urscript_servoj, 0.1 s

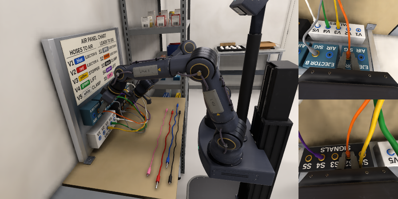R joints -18 38 4 92 -74 32 72, 631 -74 935, 69 0 -72, 0 100 0, 12. L joints -19 24 -11 79 -26 44 18, 629 202 1066, 62 0 -78, -1 100 -1, 12. Torso joints 430. Base. Camera 213 873 1441, 24 -88 -42, -97 -23 -7
servoj([-0.3170, 0.6670, 0.0675, 1.6089, -1.2992, 0.5566, 1.2628]) # right
rq_move(228) # right
servoj([-0.3341, 0.4187, -0.1904, 1.3712, -0.4589, 0.7697, 0.3095]) # left
rq_move(228) # left
set_torso([0.430])
set_base([0.000, 0.000, 0.0000])

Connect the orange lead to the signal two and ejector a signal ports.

servoj([-0.3209, 0.6708, 0.0560, 1.6054, -1.3237, 0.5416, 1.2865]) # right
rq_move(255) # right
servoj([-0.3361, 0.4181, -0.1953, 1.3790, -0.4686, 0.7353, 0.3203]) # left
rq_move(255) # left
